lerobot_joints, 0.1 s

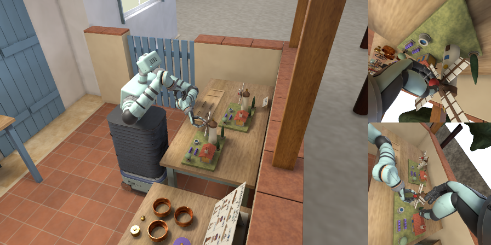R joints 109 85 -44 100 149 -109 42, 472 -234 402, 0 0 -100, 71 71 0, 23, tips 12 21 105, 20 57 105, 6 57 105. L joints 85 18 -59 99 43 -87 -39, 586 -128 172, 100 -3 -4, 5 71 71, 14, tips 13 -25 104, 20 -52 105, 5 -52 105. Torso joints 150. Base. Camera 978 -1460 1231, -30 74 -60, 94 34 -4
{"right_j1.pos": 109.3, "right_j2.pos": 85.5, "right_j3.pos": -44.4, "right_j4.pos": 100.0, "right_j5.pos": 149.2, "right_j6.pos": -108.8, "right_j7.pos": 41.9, "right_grip.pos": 28, "right_thumb_x.pos": 12.1, "right_thumb_y.pos": 21.3, "right_thumb_z.pos": 104.8, "right_index_x.pos": 20.0, "right_index_y.pos": 56.7, "right_index_z.pos": 105.2, "right_middle_x.pos": 5.7, "right_middle_y.pos": 56.9, "right_middle_z.pos": 105.2, "left_j1.pos": 85.2, "left_j2.pos": 17.9, "left_j3.pos": -59.3, "left_j4.pos": 99.1, "left_j5.pos": 42.9, "left_j6.pos": -87.0, "left_j7.pos": -39.2, "left_grip.pos": 17, "left_thumb_x.pos": 12.6, "left_thumb_y.pos": -25.5, "left_thumb_z.pos": 103.9, "left_index_x.pos": 20.0, "left_index_y.pos": -52.4, "left_index_z.pos": 105.3, "left_middle_x.pos": 4.7, "left_middle_y.pos": -51.8, "left_middle_z.pos": 105.0, "t1.pos": 149.7, "forward.pos": 0.0, "left.pos": 0.0, "turn_left.pos": 0.0}

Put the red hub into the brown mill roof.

{"right_j1.pos": 109.3, "right_j2.pos": 85.4, "right_j3.pos": -44.4, "right_j4.pos": 100.0, "right_j5.pos": 149.2, "right_j6.pos": -108.8, "right_j7.pos": 41.8, "right_grip.pos": 29, "right_thumb_x.pos": 12.3, "right_thumb_y.pos": 21.4, "right_thumb_z.pos": 104.8, "right_index_x.pos": 20.0, "right_index_y.pos": 57.2, "right_index_z.pos": 105.1, "right_middle_x.pos": 5.7, "right_middle_y.pos": 56.9, "right_middle_z.pos": 105.2, "left_j1.pos": 85.4, "left_j2.pos": 17.7, "left_j3.pos": -59.2, "left_j4.pos": 98.4, "left_j5.pos": 42.9, "left_j6.pos": -87.1, "left_j7.pos": -39.2, "left_grip.pos": 0, "left_thumb_x.pos": 14.0, "left_thumb_y.pos": -37.4, "left_thumb_z.pos": 100.9, "left_index_x.pos": 19.2, "left_index_y.pos": -45.3, "left_index_z.pos": 103.4, "left_middle_x.pos": 4.7, "left_middle_y.pos": -47.6, "left_middle_z.pos": 103.5, "t1.pos": 149.7, "forward.pos": 0.0, "left.pos": -0.1, "turn_left.pos": 0.0}
